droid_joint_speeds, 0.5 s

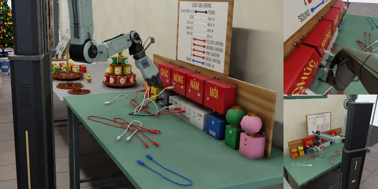R joints -55 -2 103 -26 -88 135, 419 322 142, 31 53 -79, 37 -83 -41, 0, tips 22 43 129, 25 67 131, 8 53 76, -13 51 68. Torso joints 834. Base. Camera 313 -1598 546, 1 97 -23, 100 -1 2

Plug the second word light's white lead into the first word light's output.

[0.02, -0.13, 0.11, 0.05, 0.21, 0.14, 1.00, 0.000, 0.000, 0.000, 0.000, 0.000, 0.000, 0.000, 0.000, 0.000, 0.000, 0.000, 0.000, 0.000, 0.000, 0.000, 0.000]
